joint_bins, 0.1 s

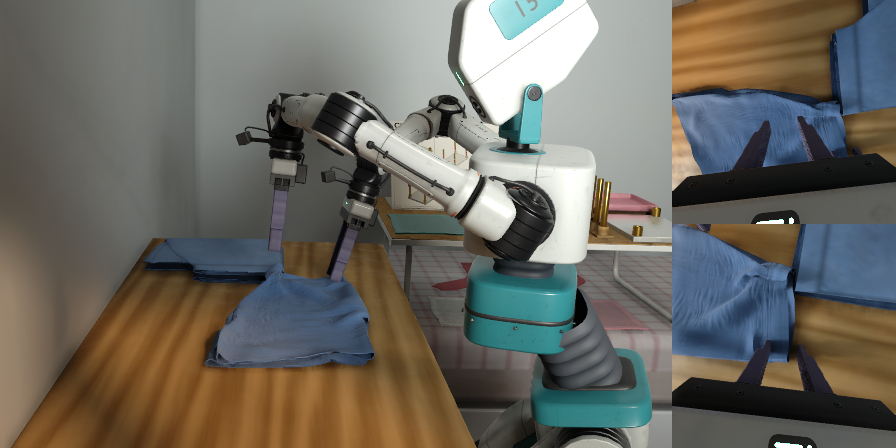R joints 118 42 -116 121 -88 61 56, 437 -121 804, 25 17 -95, 37 -93 -7, 47. L joints 118 8 -108 71 115 -91 77, 514 50 902, 5 11 -99, 32 -94 -9, 50. Torso joints 199. Base. Camera -8 1511 1288, 26 -94 -22, -96 -27 4

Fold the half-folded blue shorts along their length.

127 128 127 128 127 127 129 94 128 128 128 128 128 128 128 100 128 128 128 128
